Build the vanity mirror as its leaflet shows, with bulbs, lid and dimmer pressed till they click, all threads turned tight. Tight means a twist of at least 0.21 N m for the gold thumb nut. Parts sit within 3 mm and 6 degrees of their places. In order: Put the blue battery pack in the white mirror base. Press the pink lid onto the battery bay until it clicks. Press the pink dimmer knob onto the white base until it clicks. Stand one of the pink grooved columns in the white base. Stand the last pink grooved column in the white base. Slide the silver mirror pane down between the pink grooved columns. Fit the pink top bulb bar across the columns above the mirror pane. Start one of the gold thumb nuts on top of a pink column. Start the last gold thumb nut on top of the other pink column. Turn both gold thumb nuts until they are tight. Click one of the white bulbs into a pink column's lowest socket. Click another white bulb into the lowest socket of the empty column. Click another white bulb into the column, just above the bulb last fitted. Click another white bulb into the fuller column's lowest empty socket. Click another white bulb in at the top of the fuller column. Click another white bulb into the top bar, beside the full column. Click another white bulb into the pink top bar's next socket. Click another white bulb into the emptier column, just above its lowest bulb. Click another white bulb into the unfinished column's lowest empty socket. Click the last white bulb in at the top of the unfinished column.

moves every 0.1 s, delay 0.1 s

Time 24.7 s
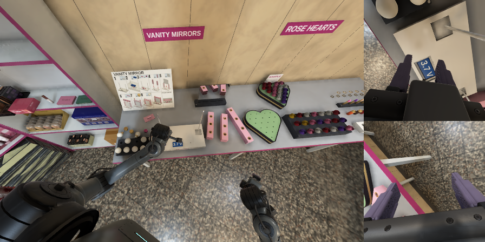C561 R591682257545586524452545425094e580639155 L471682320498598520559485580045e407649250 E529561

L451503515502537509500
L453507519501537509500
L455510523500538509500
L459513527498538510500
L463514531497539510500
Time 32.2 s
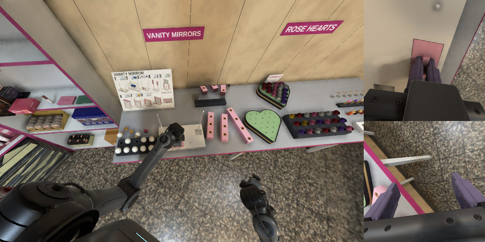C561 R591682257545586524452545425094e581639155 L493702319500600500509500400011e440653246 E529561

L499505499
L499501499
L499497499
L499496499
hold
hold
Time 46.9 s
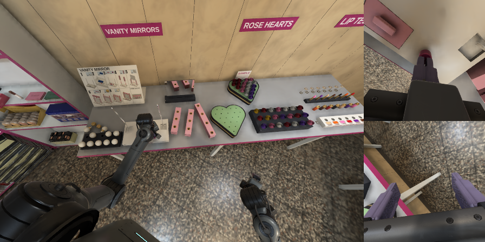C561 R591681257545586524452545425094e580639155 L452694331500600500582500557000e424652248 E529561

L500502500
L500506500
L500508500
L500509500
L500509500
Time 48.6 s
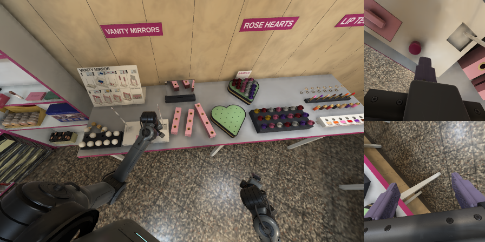C561 R591681257545586523452545425094e580639155 L466687334498600504588500548018e425651256 E529561

L541488526504513501540
L537490532503514501540
L533493538502515502530
L527496543502515502500
L520500545500516501500
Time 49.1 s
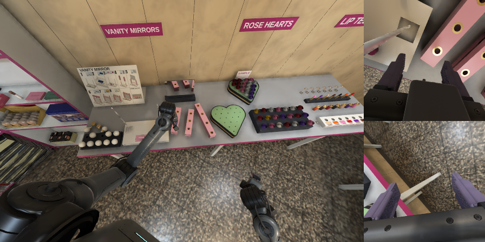C561 R591681257545586524452545425094e580639155 L484683350496600509597501525076e440646274 E529561

L514503546499516500500
L510506544497516500500
L506508539496516500500
L503509526495515499500
L502508513494513498500
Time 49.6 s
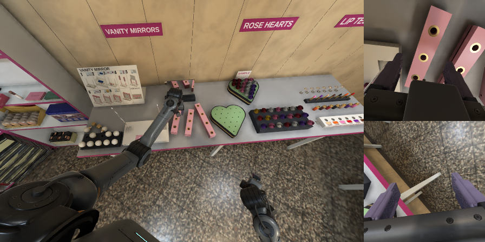C561 R591681257545586524452546425094e580639155 L491685373498600505600502495076e454633290 E529561

L501506504
L500502501499502499500
hold
L500500500
L500502500500500500488
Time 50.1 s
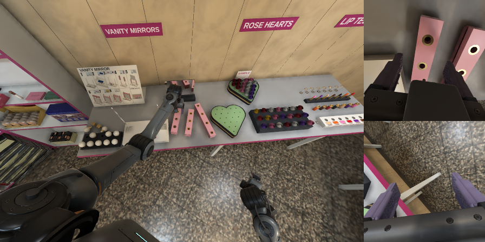C561 R591681257545586523452545425094e580639155 L491687375500600500599500486076e456631292 E529561

L501516500
L501531500
L501535499
L500531500
L499520500
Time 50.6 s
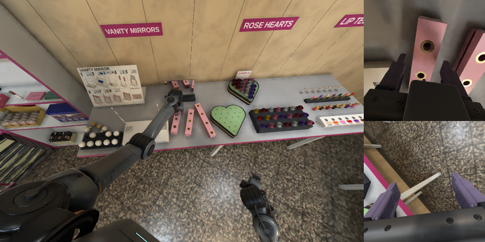C561 R591681257545586523452545425094e580639155 L492700375500600500599500486064e457629294 E529561

L499508500501500500500
L500502501
hold
hold
L500500500500500500460
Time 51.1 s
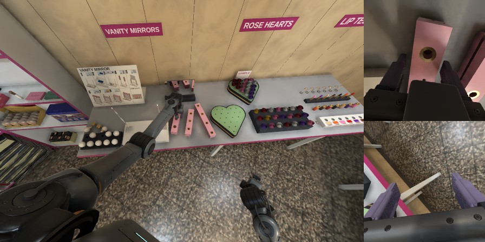C561 R591681257545586524452545425094e580639155 L492703375500600500599500485064e457629294 E529561

L500500499500500500460
L500500499500500500460
L500500500
L500500501500500500460
L500500501500500500460
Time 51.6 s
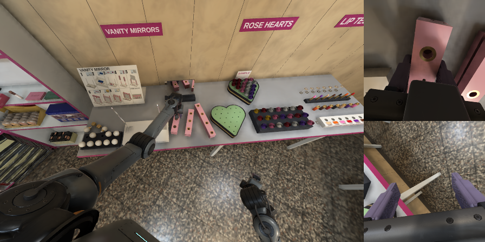C561 R591681257545586524452545425094e580639155 L492703375500600500599500485044e457629294 E529561

L500500500500500500490
L500500500500500500490
L500497500500500500490
L500485500
L501471500501501500500
L509462498504503498500
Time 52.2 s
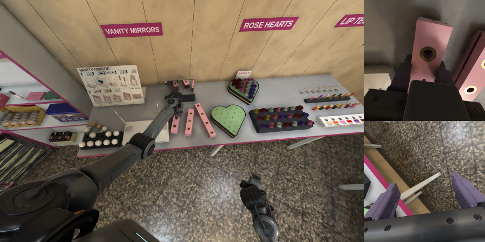C561 R591681257545586523452545425094e580639155 L492697375500600501599500485043e456631292 E529561

L519458496509505496500
L525457494512506495500
L525458493513506494500
L524460493514506493500
L524464493515506493500
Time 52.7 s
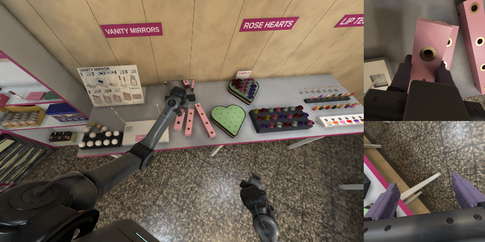C561 R591681257545586523452545425094e580639155 L504674372512597523596495474043e455639281 E529561

L523467492515506493500
L523468492515506492500
L522469492515506492500
L521470491515506493500
L520471491515505493500
